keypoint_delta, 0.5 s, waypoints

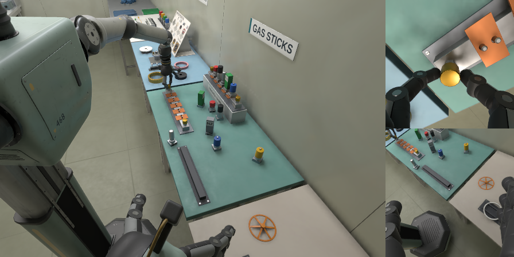R -22 336 154, 28 58 77, 90 13 -42, 126, tips 0 -75 145, 23 74 147, 0 74 147, -23 74 147. L -159 729 1238, 1 100 0, -36 0 -93, 24, tips 0 22 145, 23 -102 129, 0 -20 147, -23 -103 129. Base. Camera 798, 0 67 75, 100 0 0

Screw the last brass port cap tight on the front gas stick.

R500500500501500500501500500 L500500499502501522498501482t500475489i500511509m500534482r500511509 B500500500
